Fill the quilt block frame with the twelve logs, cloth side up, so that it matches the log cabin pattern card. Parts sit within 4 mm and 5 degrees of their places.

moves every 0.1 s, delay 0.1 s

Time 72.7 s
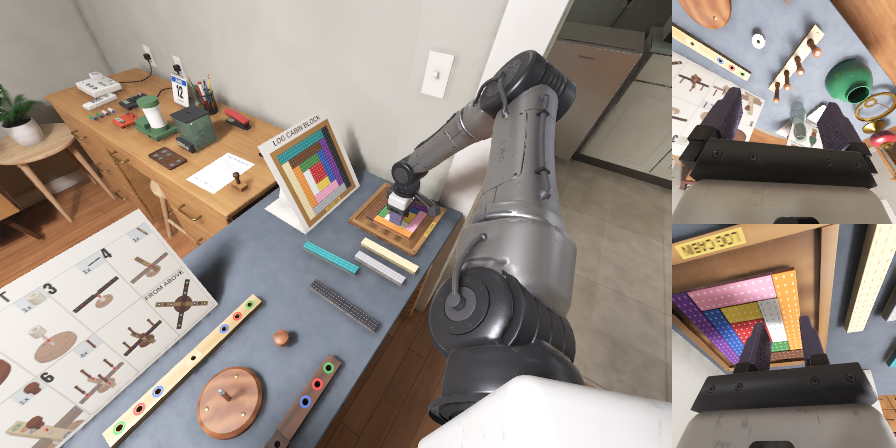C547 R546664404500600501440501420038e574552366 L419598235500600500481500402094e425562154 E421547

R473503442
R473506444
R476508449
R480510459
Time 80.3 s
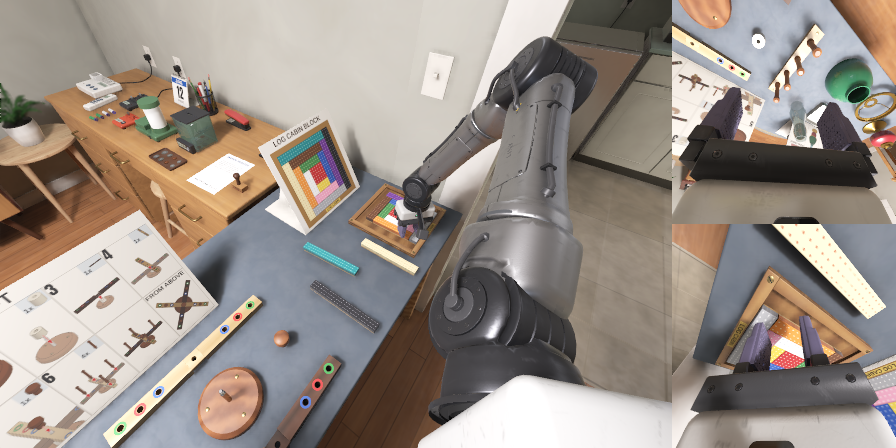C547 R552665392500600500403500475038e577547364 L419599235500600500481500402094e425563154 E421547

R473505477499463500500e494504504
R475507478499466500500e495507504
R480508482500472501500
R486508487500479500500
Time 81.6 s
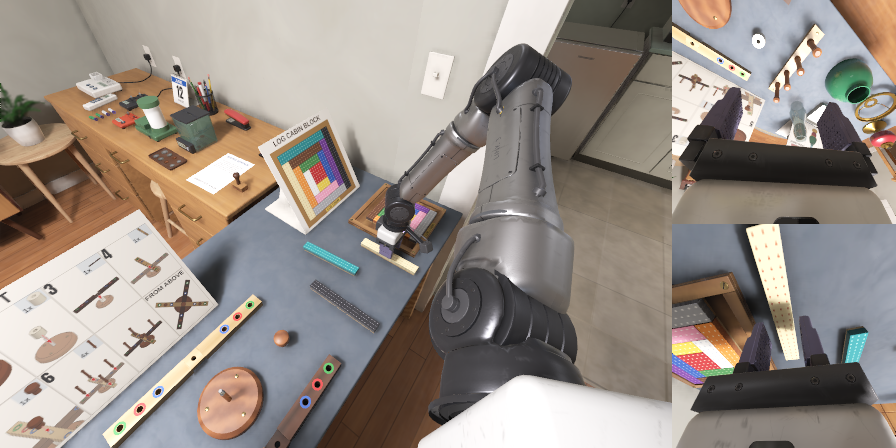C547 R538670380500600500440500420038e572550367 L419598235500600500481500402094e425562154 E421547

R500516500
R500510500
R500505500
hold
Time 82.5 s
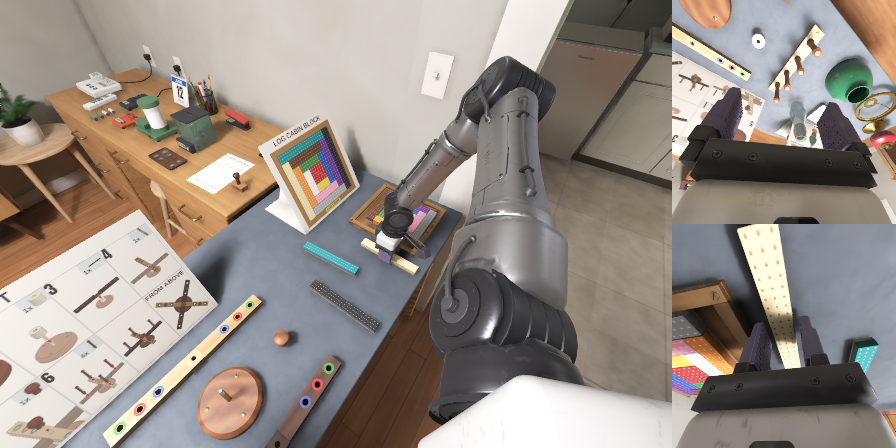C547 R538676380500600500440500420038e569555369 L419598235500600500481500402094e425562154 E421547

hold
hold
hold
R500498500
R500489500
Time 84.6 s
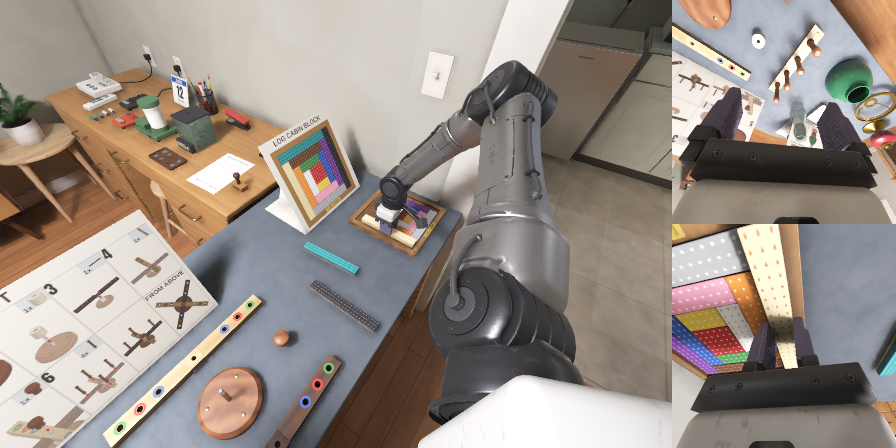C547 R540671401500600500440500420025e571556368 L419598235500600500481500402094e425562154 E421547

R500504501
hold
R500501500
hold
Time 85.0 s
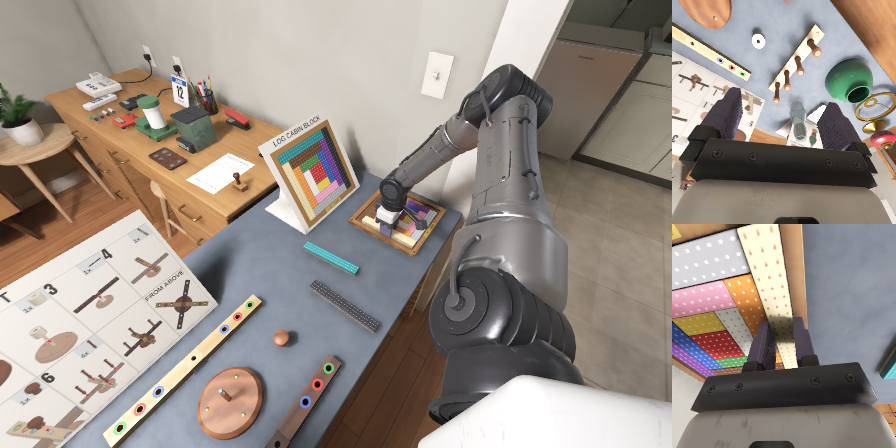C547 R540673402500600500440500420025e570558369 L419598235500600500481500402094e425562154 E421547

hold
R500500500500500500513
hold
hold
hold
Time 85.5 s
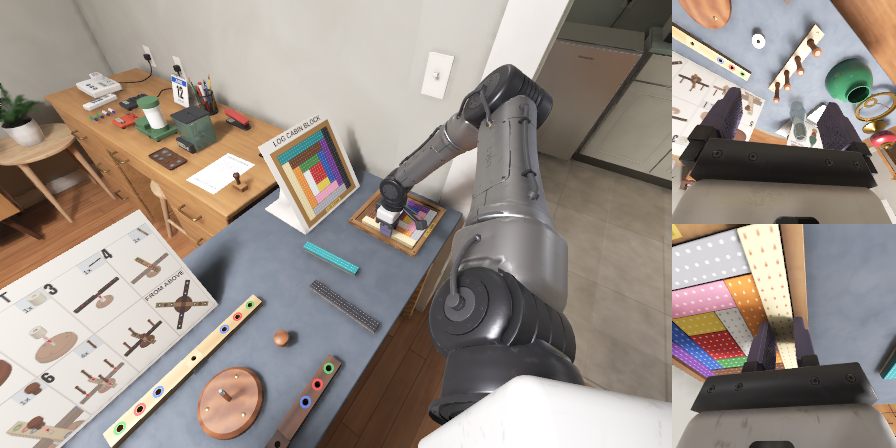C547 R540673402500600500440500420028e570558369 L419598235500600500481500402094e425562154 E421547

hold
hold
R493492496500499500500
R484485492
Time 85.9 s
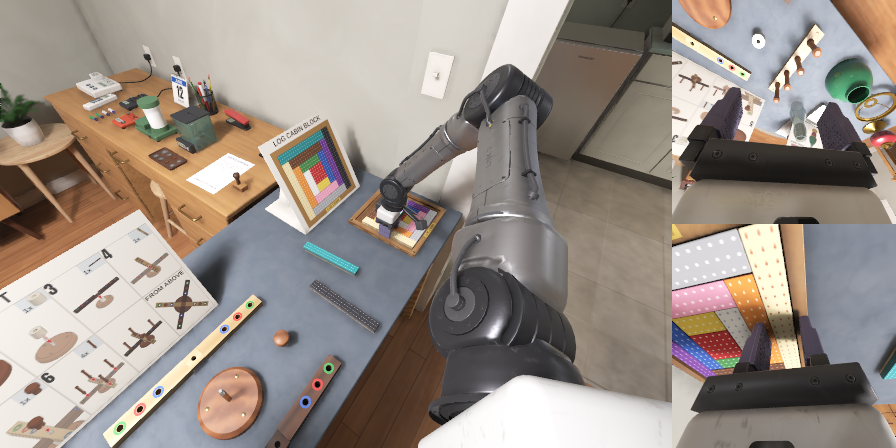C547 R540673402500600500440500420038e570558369 L419598235500600500481500402094e425562154 E421547

R468482484500498500500
R455485477e497499501
R444491471499497500500
R440497469500497500500
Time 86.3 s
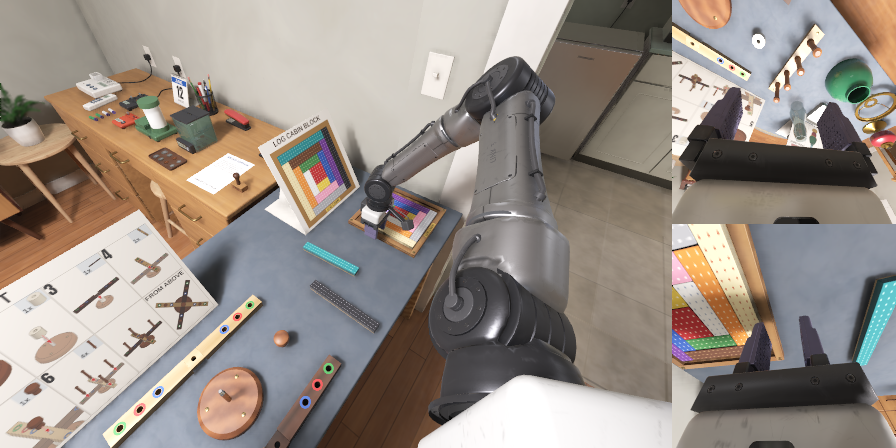C547 R526666394500600500442500419038e570555369 L419598235500600500481500402094e425562154 E421547

R441503468500497500500
R445505471500497500500
R456508476
R467508482500498501500
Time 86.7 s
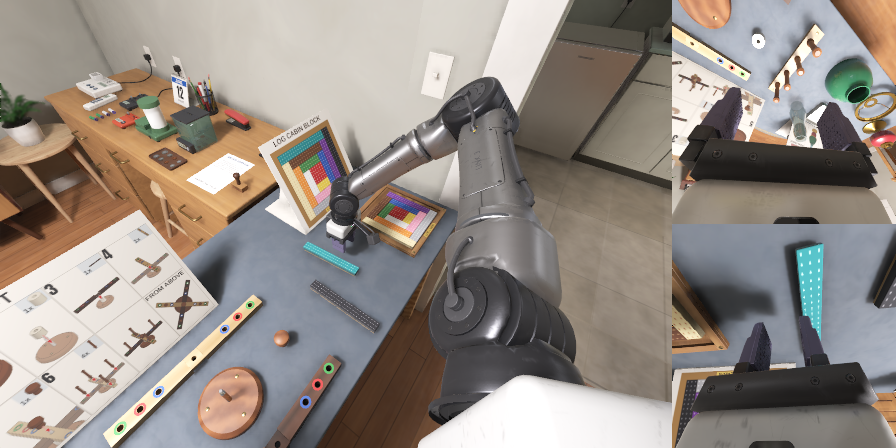C547 R502667382500600500446500416038e563564372 L419598235500600500481500402094e425562154 E421547

R481507490
R491504496
R497502499
hold
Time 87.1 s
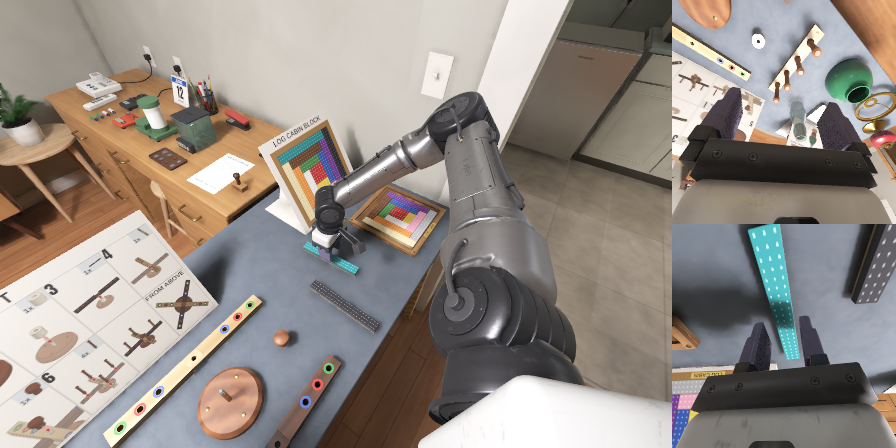C547 R495670378500600500447500415038e558571374 L419598235500600500481500402094e425562154 E421547

hold
hold
R501509500
R500518500
R500518499
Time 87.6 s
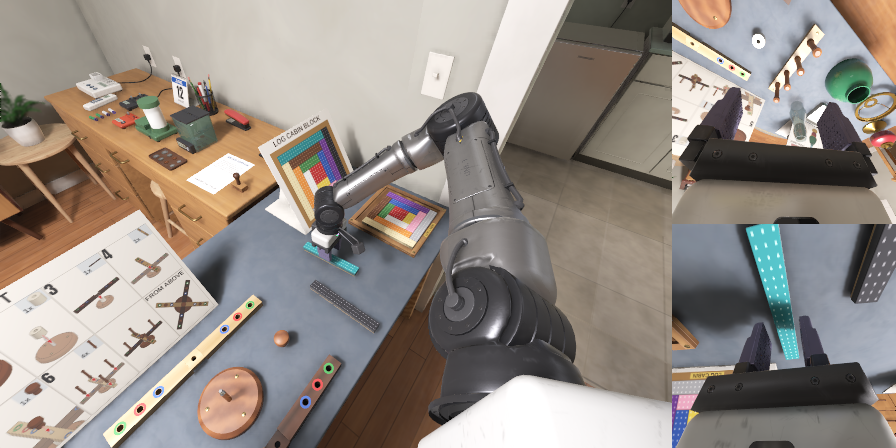C547 R495670378499600500447500415038e557572374 L419598235500600500481500402094e425562154 E421547

R500510500
R500504501
hold
hold
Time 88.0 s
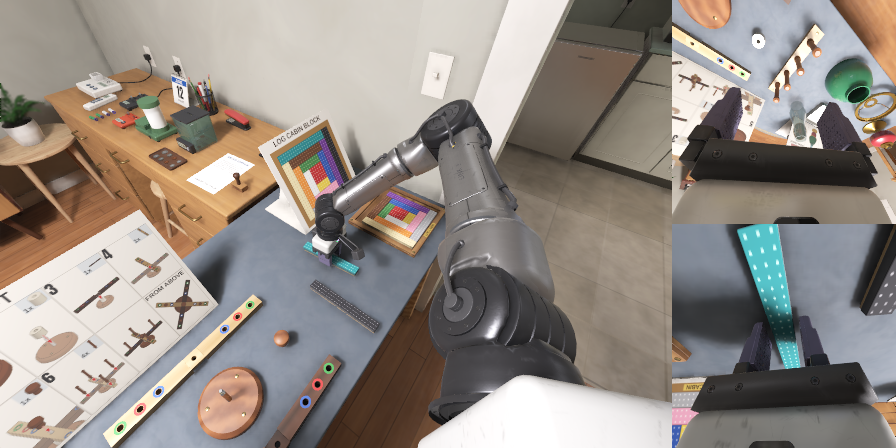C547 R495676378499600500447500415038e556575374 L419598235500600500481500402094e425562154 E421547

hold
R500500500500500499463
hold
hold
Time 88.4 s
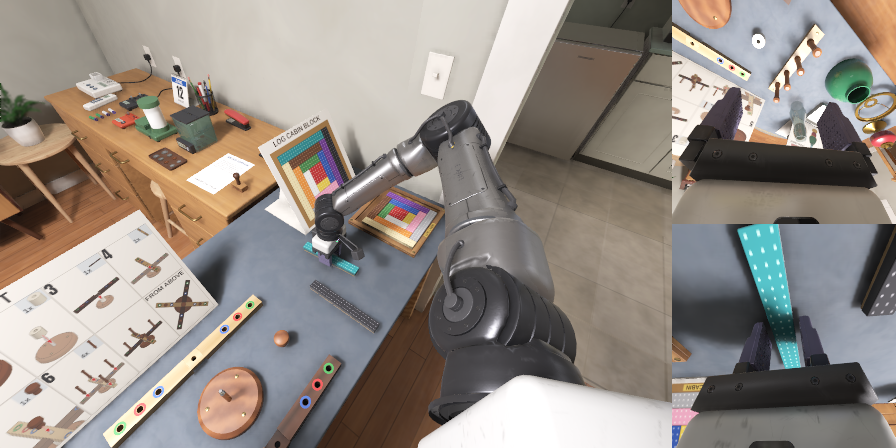C547 R495676378500600500447500415038e555575374 L419598235500600500481500402094e425562154 E421547

hold
hold
hold
R500494500
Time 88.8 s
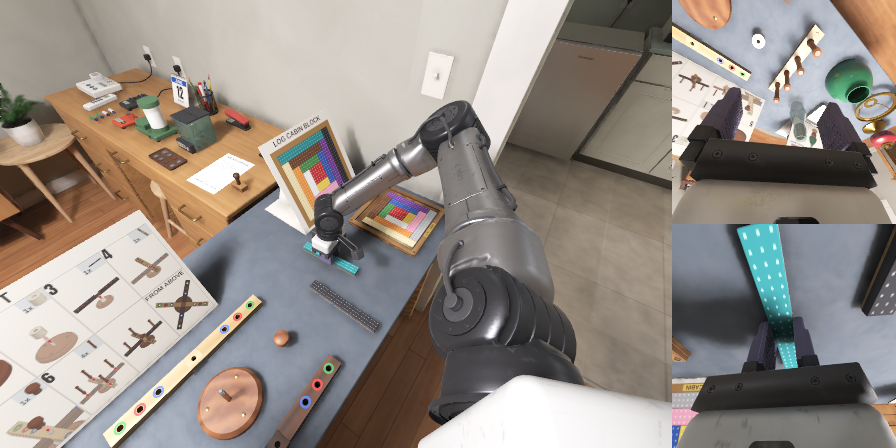C547 R495676378500600500447500415025e555575374 L419598235500600500481500402094e425562154 E421547

R500484500
R502475503500498501500
R505472508500494500500
R512476518500486500500
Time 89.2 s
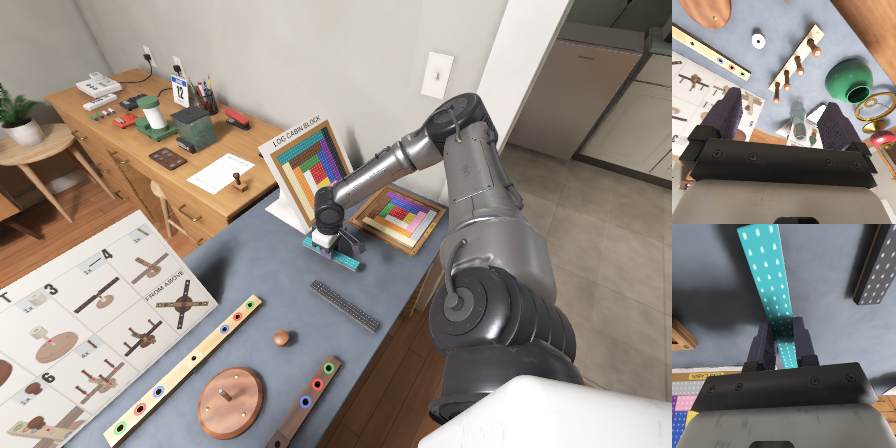C547 R495669379500600500449500414025e558571374 L419598235500600500481500402094e425562154 E421547

R519483529499477500500
R526491539500470500500
R530496546500466500500
R532499548500463500500
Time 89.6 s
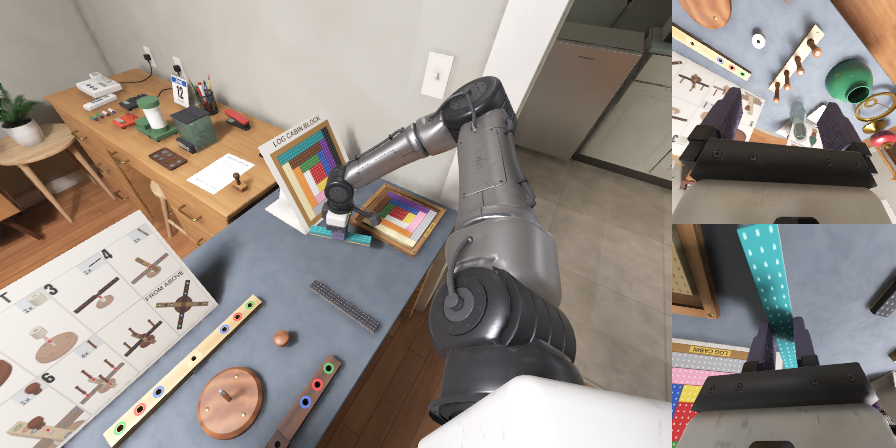C547 R504663392500600500480500402025e562564372 L419598235500600500481500402094e425562154 E421547

R532500549500462500500
R532501548501461500500
R531501548501461500500
R530503547501463500500
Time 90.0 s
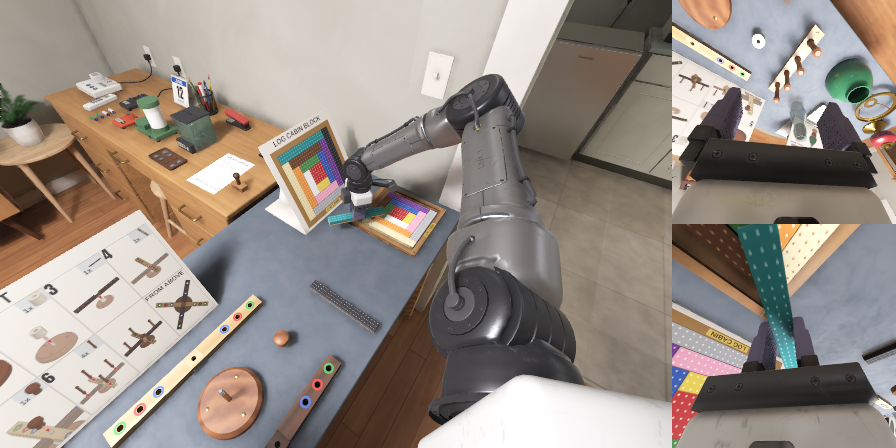C547 R515663409500600499527499404025e564563372 L419598235500600500481500402094e425562154 E421547

R529506544501465500500
R525509538501469499500
R519511530501475499500
R513510520500483500500
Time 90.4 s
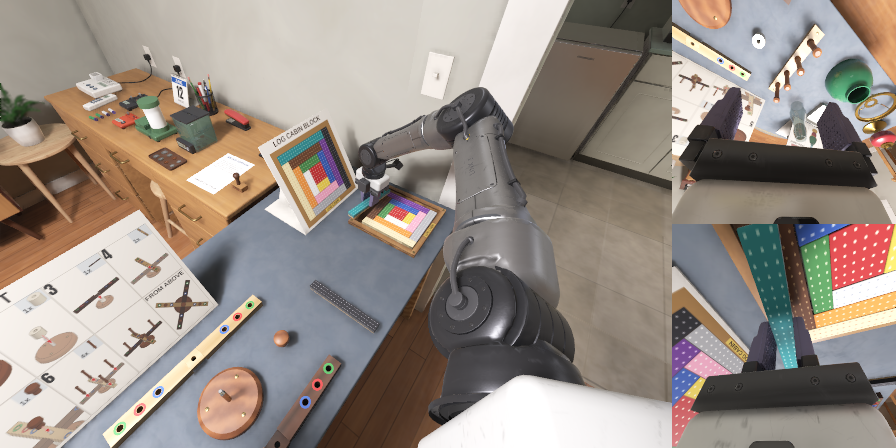C547 R528665429500600500572500431025e562569373 L419598235500600500481500402094e425562154 E421547

R507507510500491500500
R503504504500496500500
hold
hold
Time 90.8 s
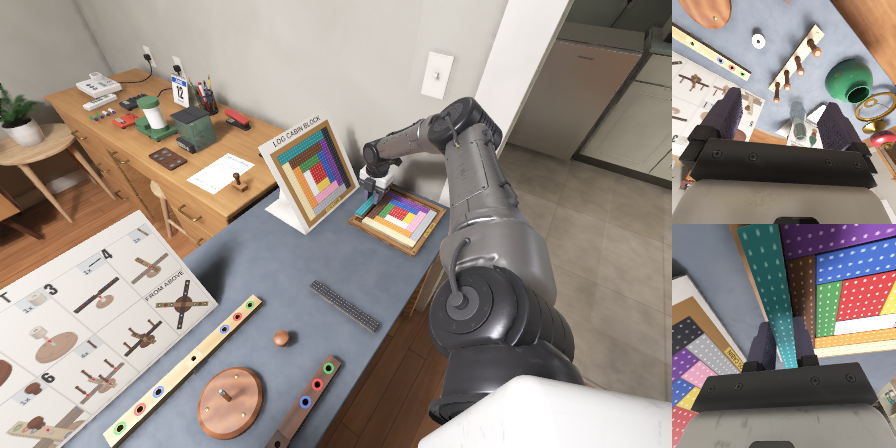C547 R531668433500600500580500440025e559573374 L419598235500600500481500402094e425562154 E421547

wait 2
R500505500
R500509499
R501511498
R502508498
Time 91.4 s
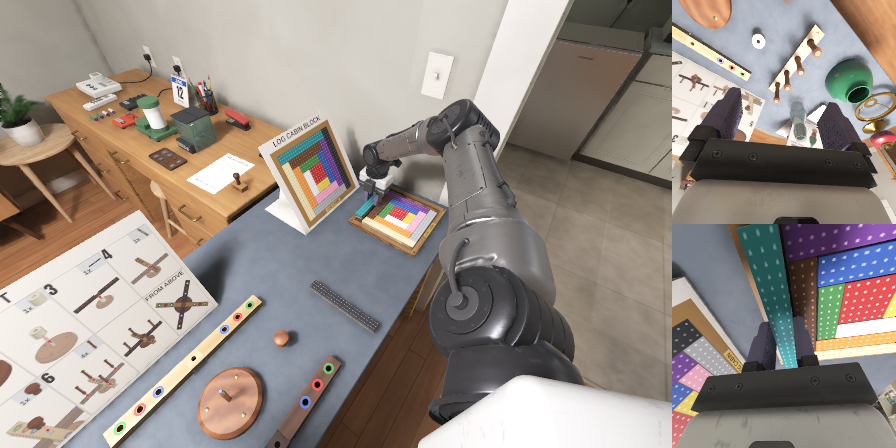C547 R531669433500600500580500440025e558575374 L419598235500600500481500402094e425562154 E421547

R502506499
R501504500
R500503500
hold
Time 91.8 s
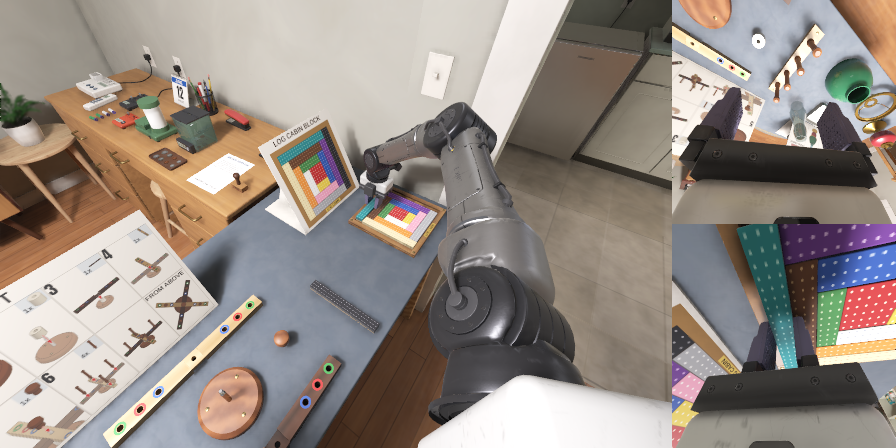C547 R531673432500600500580500440025e557576374 L419598235500600500481500402094e425562154 E421547

hold
hold
R500500500500500500513
hold
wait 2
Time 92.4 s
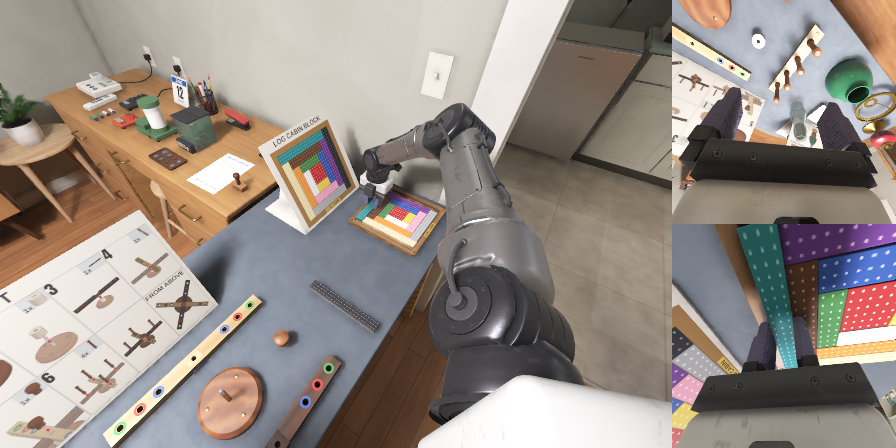C547 R531673432500600500580500440026e557576374 L419598235500600500481500402094e425562154 E421547

hold
hold
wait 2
R497492493500504500500
R494484483500509500500
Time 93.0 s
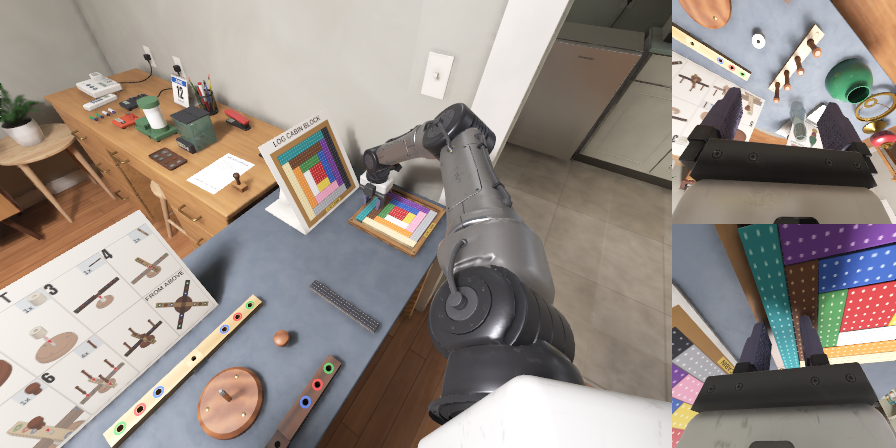C547 R531673432500600500580500440038e557576374 L419598235500600500481500402094e425562154 E421547

R490481466500517500500
R486484451500524500500e523468492
R482489440500529500500e519471492
R480494434500532500500
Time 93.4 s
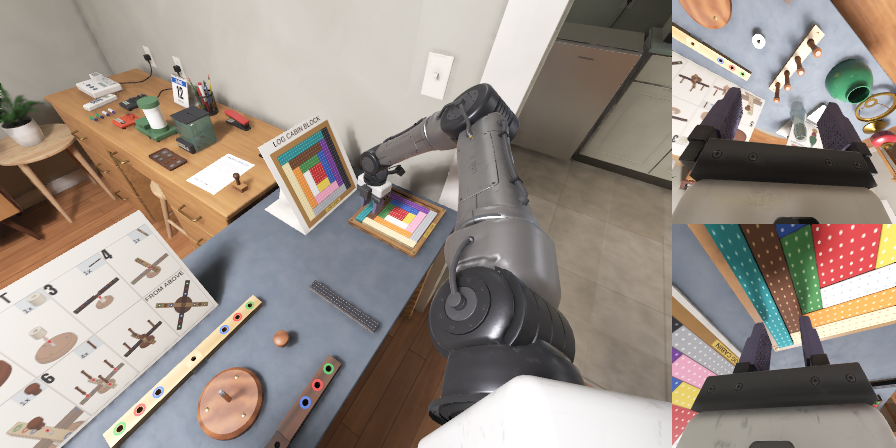C547 R528667423500600500569500427038e564565372 L419598235500600500481500402094e425562154 E421547

R480498432499533500500
R479500433499533500500
R480501434499533500500
R480501434499533500500
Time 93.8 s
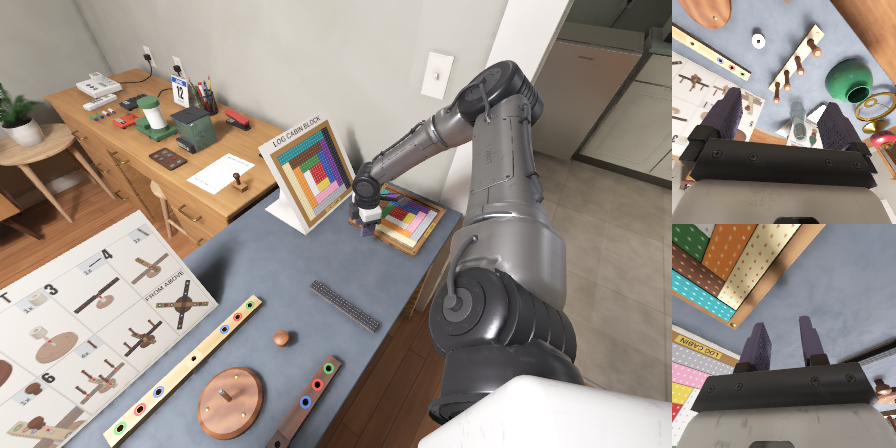C547 R519665393500600501525500403038e567557370 L419599235500600500481500402094e425562154 E421547

R480501434499533500500
R480502434499533500500e496514504
R481503436500532500500
R481505439500531500500
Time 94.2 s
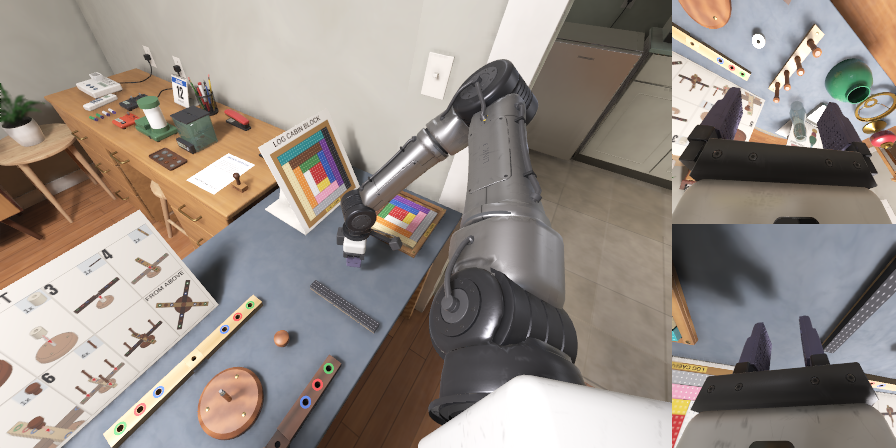C547 R511665366500600500479500402038e565558371 L419598235500600500481500402094e425562154 E421547

R484507448500526501500
R487508460499521501500
R493506475499514500500
R497504487
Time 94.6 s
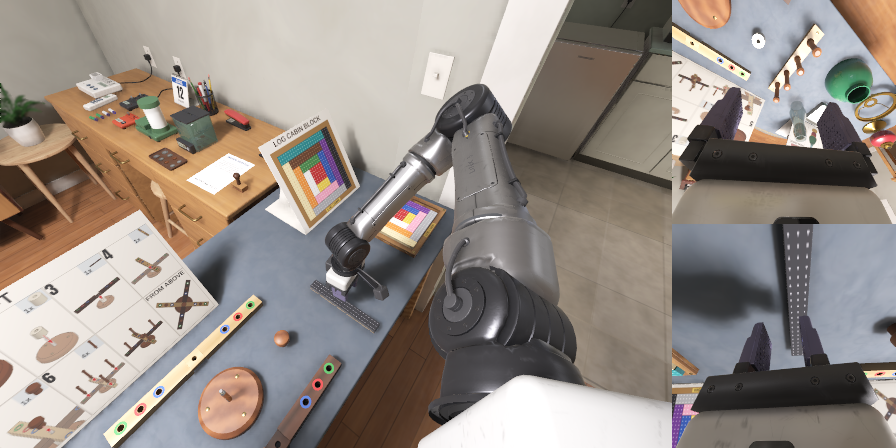C547 R505668344500600500445500417038e560568373 L419599235500600500481500402094e425562154 E421547

R499502495500503500500
R500501498500501500500
hold
hold
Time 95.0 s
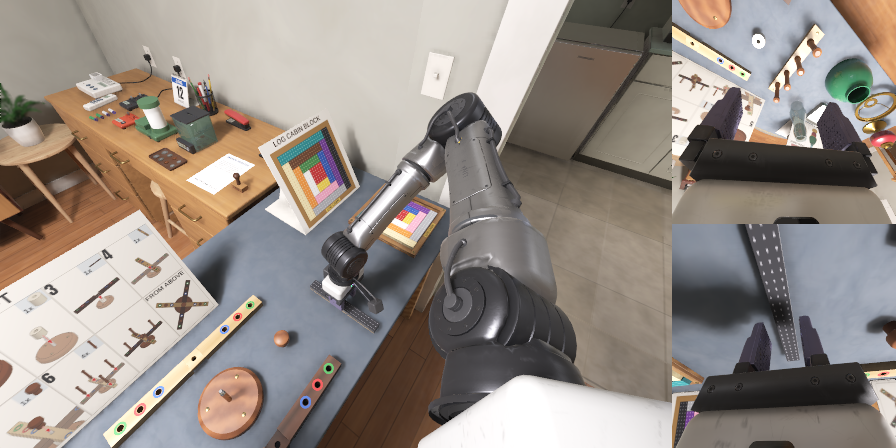C547 R504669341500600500439500421038e558571374 L419599235500600500481500402094e425563154 E421547

R501511500
R501521500
R501520499
R500512500
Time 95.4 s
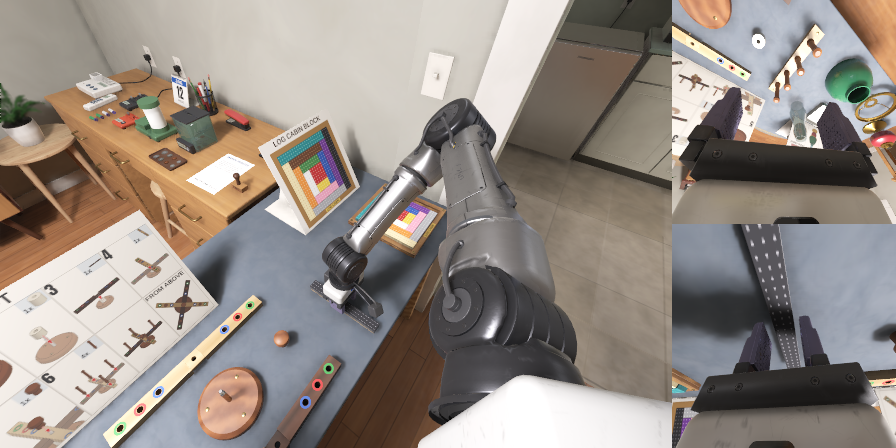C547 R504674341500600500439500421038e557574374 L419599235500600500481500402094e425563154 E421547

R500505501
hold
hold
R500500500500500500463
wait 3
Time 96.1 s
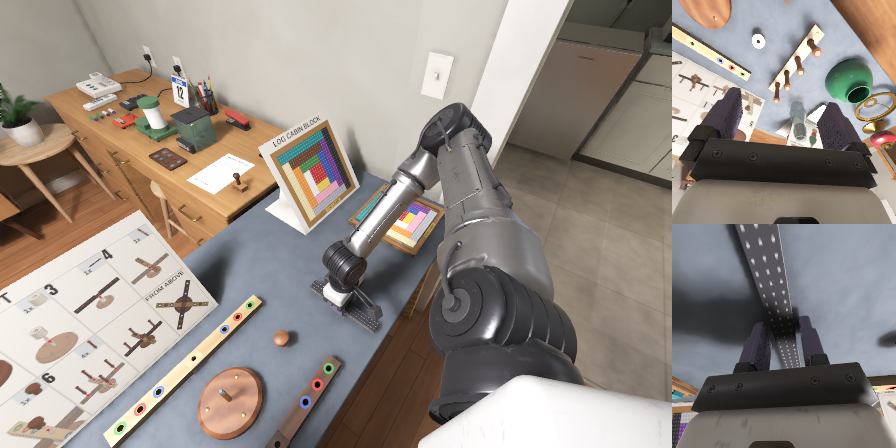C547 R504676341500600500439500421038e556576374 L419599235500600500481500402094e425563154 E421547

hold
hold
hold
hold
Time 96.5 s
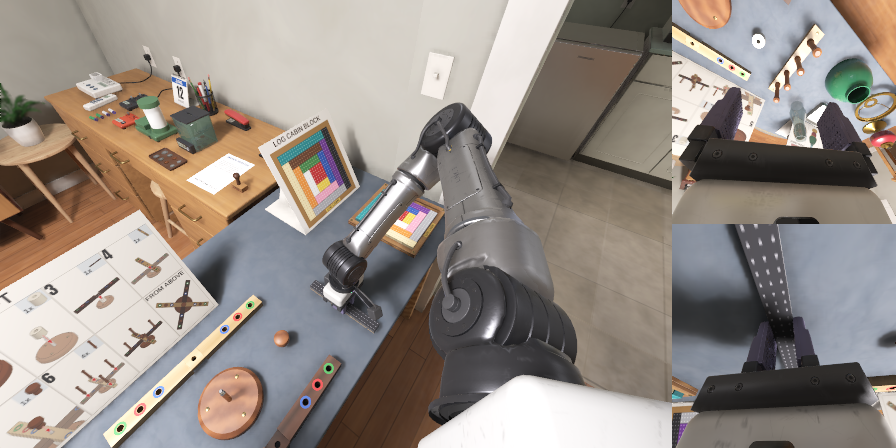C547 R504676341500600500439500421025e556576374 L419599235500600500481500402094e425563154 E421547

R500498500
R500489500
R501479501
R504473506
R509473514
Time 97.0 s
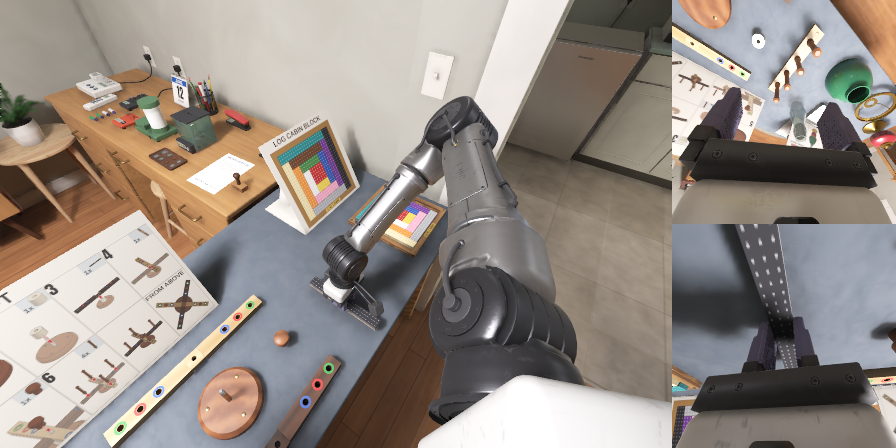C547 R504670341500600500439500421025e557573374 L419599235500600500481500402094e425563154 E421547

R517479528
R524487541e523466489
R531494551e522468488
R534498555
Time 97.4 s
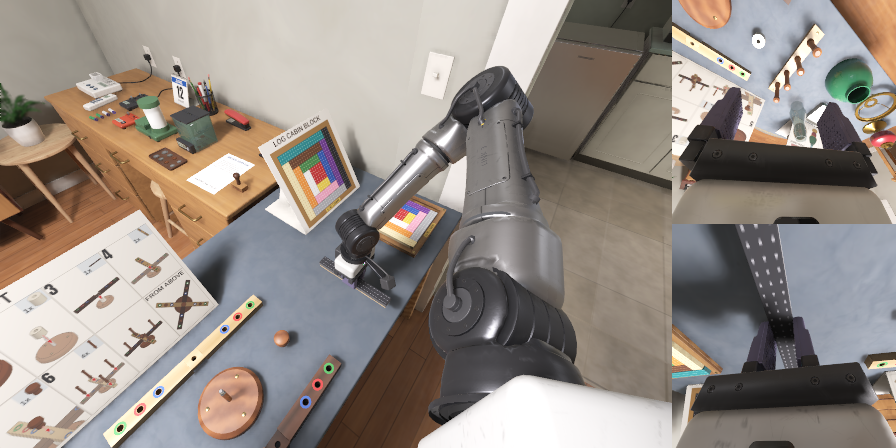C547 R512663354500600500439500420025e565560371 L419598235500600500481500402094e425562154 E421547

R535500556
R535500557
R535499557
R535499557e508498496
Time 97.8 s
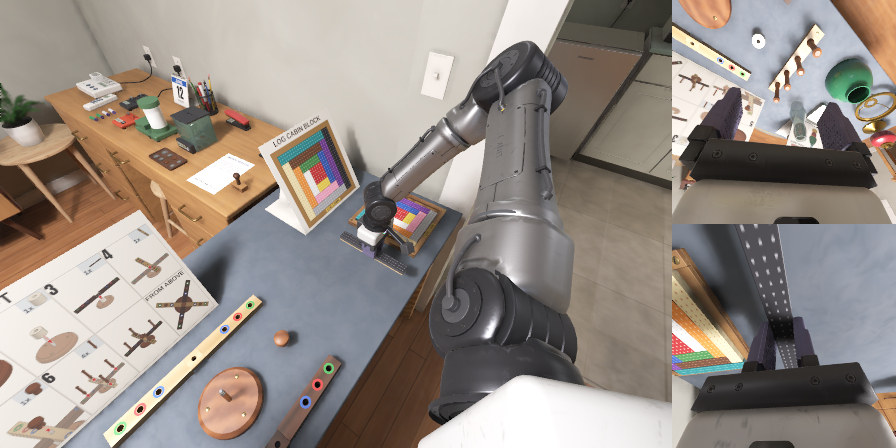C547 R526663377500600499439499421025e571550367 L419599235500600500481500402094e425563154 E421547

R535500557e511505497
R535500556500499500500e511511499
R535500556e510515500
R534500557
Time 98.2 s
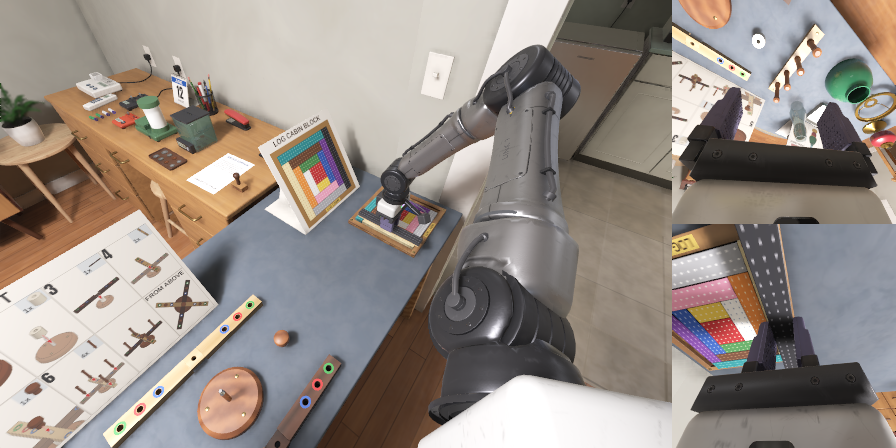C547 R541663401500600499439499420025e575550366 L419598235500600500481500402094e425562154 E421547

R535501556
R535502556501499499500
R533506553
R530509549
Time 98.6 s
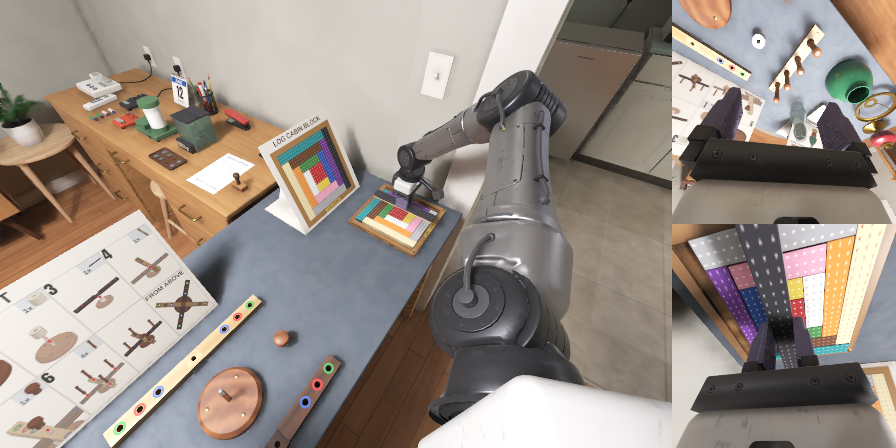C547 R555663424500600499440499420025e576560367 L419598235500600500481500402094e425562154 E421547

R524510540
R517510530
R509508517
R504506508
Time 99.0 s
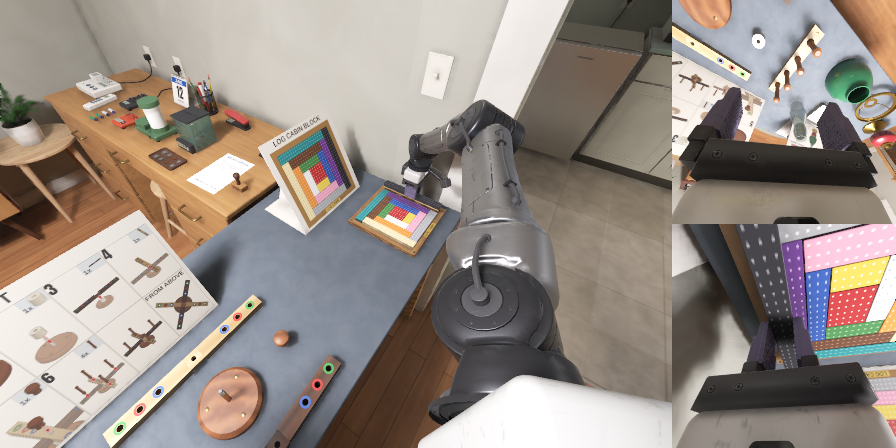C547 R564666438500600500440500420025e567573371 L419598235500600500481500402094e425562154 E421547

R502503503
hold
hold
hold
hold
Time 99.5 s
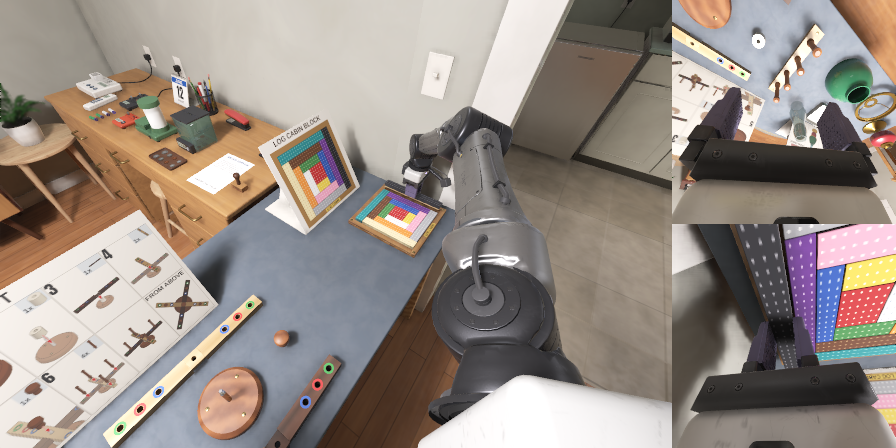C547 R565668440500600500440500420025e564576372 L419598235500600500481500402094e425562154 E421547

R500505499
R500510500
R499511499
R498509499
R499506499
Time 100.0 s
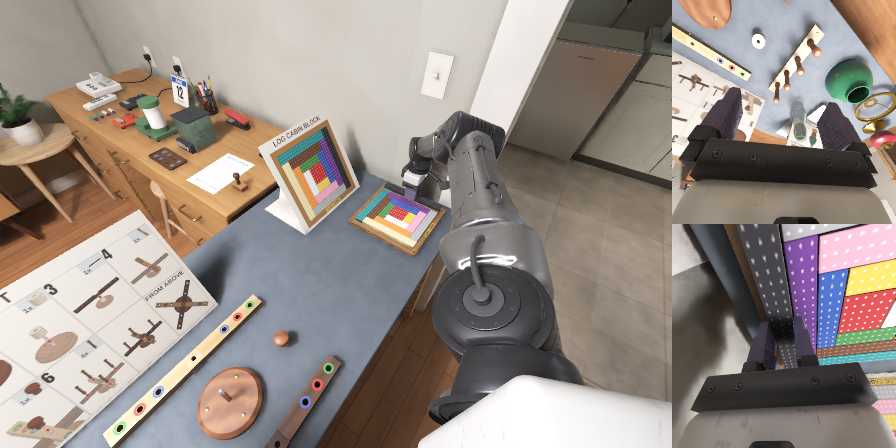C547 R565671440500600500440500420025e562578373 L419598235500600500481500402094e425562154 E421547

R499504500
R500502500
hold
hold
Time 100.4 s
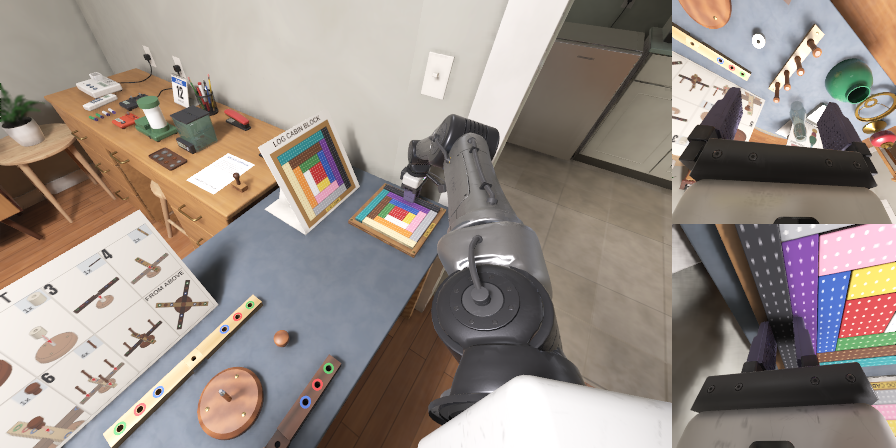C547 R564673440500600500440500420025e560580373 L419598235500600500481500402094e425562154 E421547

hold
R500500500500500500513
hold
hold
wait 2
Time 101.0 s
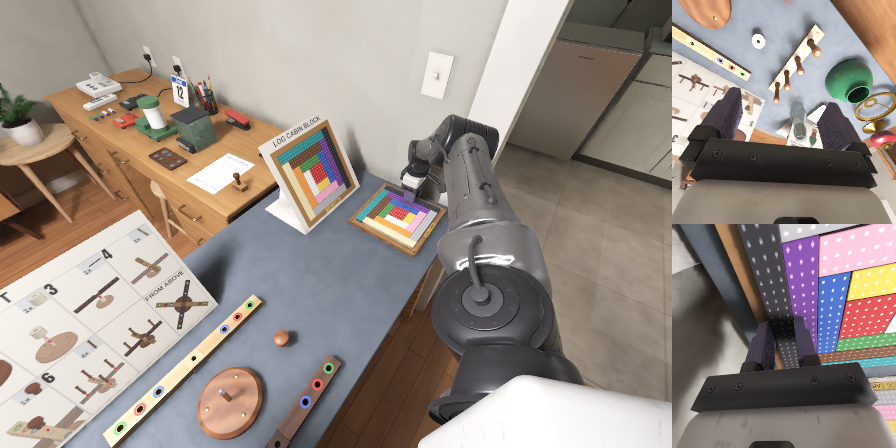C547 R565673440500600500440500420027e560580373 L419598235500600500481500402094e425562154 E421547

hold
hold
hold
R501493498500500500540
R502484495500500500540
